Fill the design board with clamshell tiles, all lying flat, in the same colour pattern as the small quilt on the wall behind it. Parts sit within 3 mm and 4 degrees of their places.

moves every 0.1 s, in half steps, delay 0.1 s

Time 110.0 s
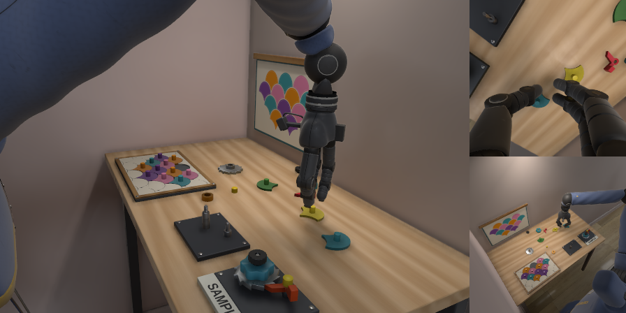C517 R550575424500600500549500587019t500479676i515520678m485520678e502471327

R552516440498514499500e503524470
R535520459499510497500
R517518482
R504512495
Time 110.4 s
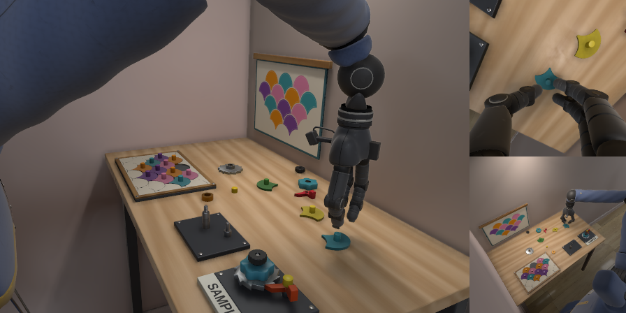C517 R559580414500600500556500583019t500479676i515520678m485520678e503475321

R497504501498500499500
hold
hold
hold
hold
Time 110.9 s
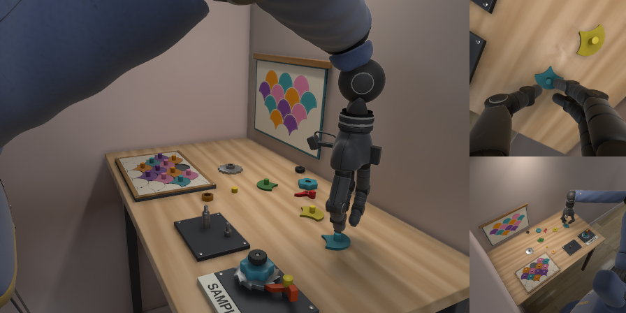C517 R559581414500600499556500583019t500479676i515520678m485520678e503475321

hold
R497494501
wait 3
R499506502
R499516502
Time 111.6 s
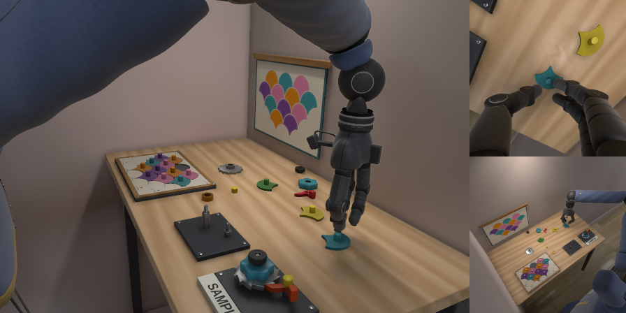C517 R559581414500600499556500583019t500479676i515520678m485520678e503475322

R497520501
R497522501
R497520501t500502499i500498499m500498499
R497516501t500503500i500497500m500497500e504508500
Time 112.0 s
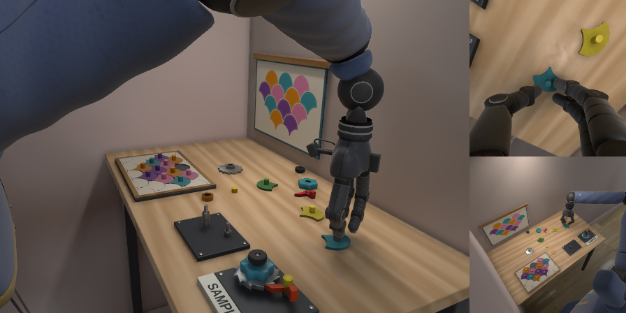C517 R559586414500600499556501583019t500479676i515520678m485520678e505478322

R497508501t500504500i500496500m500496500
R497502501t500503501i500496501
R496500498t500504500i500496500m500496500
Rt500502500i500498500m500498500
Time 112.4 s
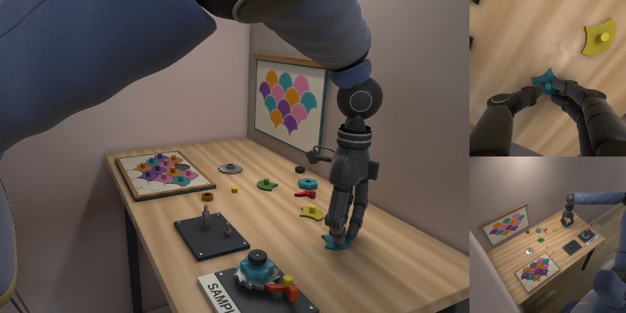C517 R559588414500600499556501583011t500483676i515516678m485516678e505478322

Rt500502500m500498500
Rt500502499i500498499
Rt500503499i500496499
R497488501
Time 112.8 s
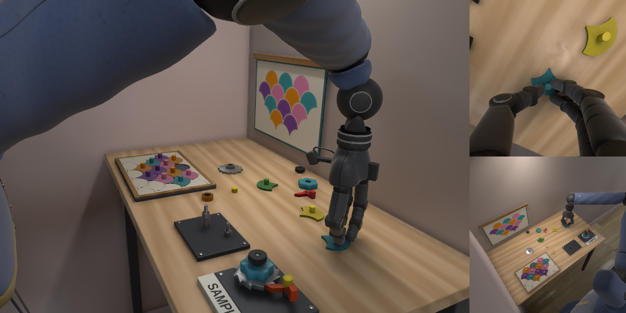C517 R559589414500600499556500583008t500485676i515515678m485514678e505478322

R496476503t500503499i500496499m500499499
R491456509500494500500
R480440519500488500500
R457438546500482500500m500499500e489464524
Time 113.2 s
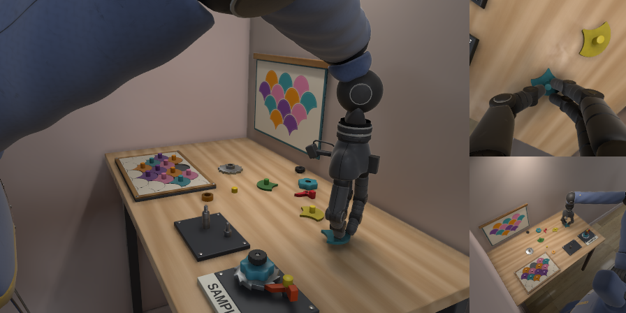C517 R558582415500600500553500585006t500485676i515514678m485513677e503475322

R434446571500478500500e492460540
R421464584498474499500e499466550
R417482587500474500500e504476553
R417492589500474500500e507482556
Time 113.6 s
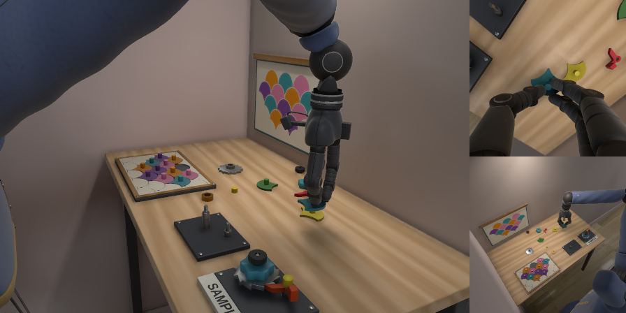C517 R543573431501600499537500593006t500485676i515514678m485512677e502466333

R417496587500474500500e507484561
R417498589501474503500e505484564
R414498590501474503500e505484569
R417498589502474501500e505486571
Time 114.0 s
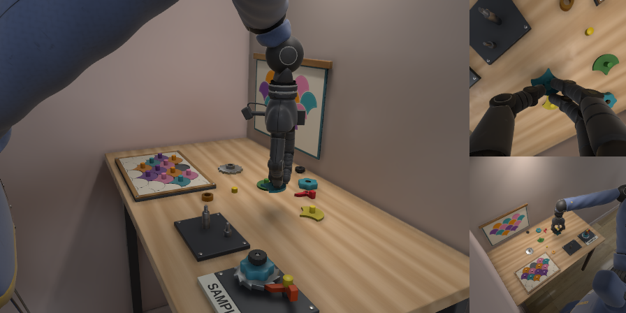C517 R525572450501600499518501598006t500485676i515514678m485512677e502461348

R417498589502474501500e503488574
R417496589502476501500e501488578
R415498588502476501500e498488581
R417498589501474503500e494490583
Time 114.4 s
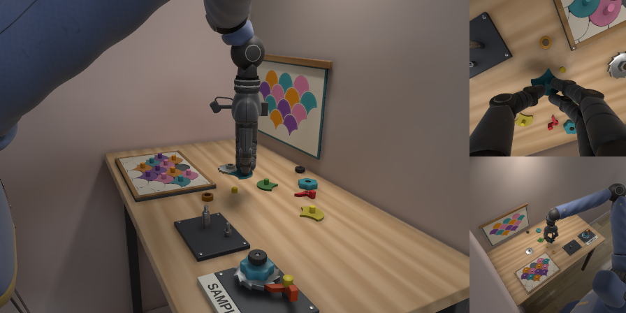C517 R507572470502600499499501600006t500485676i515514678m485512677e501456367

R417498589501474503500e493492587
R418496590502474501500e490492588
R417498587502474501500e485494588
R417500589502474501500e482496591
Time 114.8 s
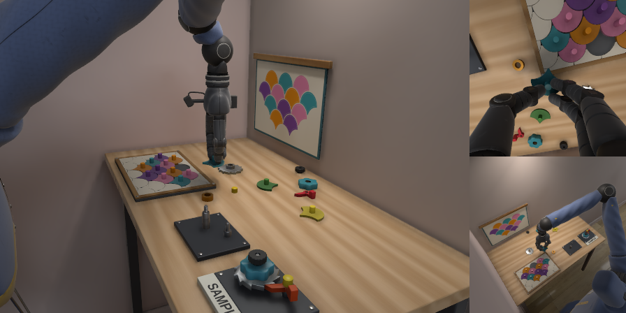C517 R487572492501600499476501597006t500485676i515514678m485512677e497453388

R417504587502474501500e478500594
R423514581502474501500e480506590
R431526572502476501500e486514582
R456538548502482501500e497522558
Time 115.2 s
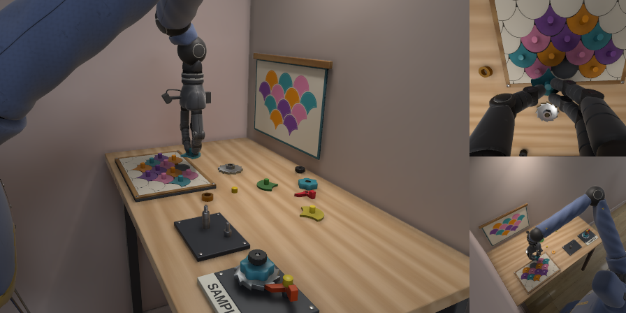C517 R471575509501600499459501591006t500485676i515514678m485512677e492453408

R478544523502486501500
R492530507
R497514501
R498504499
